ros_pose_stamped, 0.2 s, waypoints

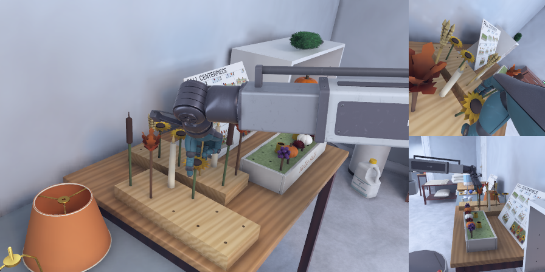R 638 -163 151, 0 0 -100, -13 -99 0, 67, tips 15 5 122, 24 86 123, 6 87 123, -9 31 77, -18 32 69. Base. Camera 509 574 579, 14 -89 -42, -98 -19 9
pose: {position: {x: 0.6381, y: -0.1625, z: 0.1505}, orientation: {x: -0.998, y: 0.064, z: -0.002, w: 0.001}}
gripper: {position: 0.0665}
thumb: {thumb_x: 0.0150, thumb_y: 0.0048, thumb_z: 0.1222}
index: {index_x: 0.0240, index_y: 0.0856, index_z: 0.1227}
middle: {middle_x: 0.0065, middle_y: 0.0871, middle_z: 0.1231}
ring: {ring_x: -0.0086, ring_y: 0.0308, ring_z: 0.0772}
little: {little_x: -0.0180, little_y: 0.0318, little_z: 0.0692}
base: {forward: 0.0000, left: 0.0000, turn_left: 0.000}

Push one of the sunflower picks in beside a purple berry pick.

pose: {position: {x: 0.6382, y: -0.1626, z: 0.1506}, orientation: {x: -0.998, y: 0.064, z: -0.002, w: 0.001}}
gripper: {position: 0.0496}
thumb: {thumb_x: 0.0149, thumb_y: 0.0078, thumb_z: 0.1221}
index: {index_x: 0.0238, index_y: 0.0824, index_z: 0.1228}
middle: {middle_x: 0.0065, middle_y: 0.0850, middle_z: 0.1229}
ring: {ring_x: -0.0086, ring_y: 0.0297, ring_z: 0.0735}
little: {little_x: -0.0170, little_y: 0.0318, little_z: 0.0668}
base: {forward: -0.0002, left: 0.0001, turn_left: 0.000}
